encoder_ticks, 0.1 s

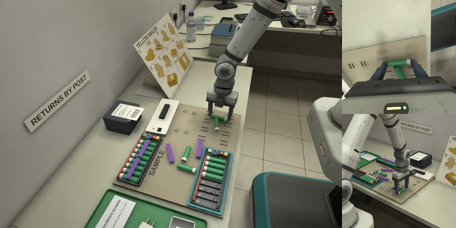R joints 5 35 121 0 24 98, 504 -36 788, 0 0 -100, -98 21 0, 68. Torso joints 456. Base. Camera 515 664 1408, 20 -72 -66, -97 -23 -5
2099,2443,3425,2045,2324,3161,68,456,0,0,2048

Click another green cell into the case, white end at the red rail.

2099,2444,3425,2045,2324,3161,55,456,0,0,2048
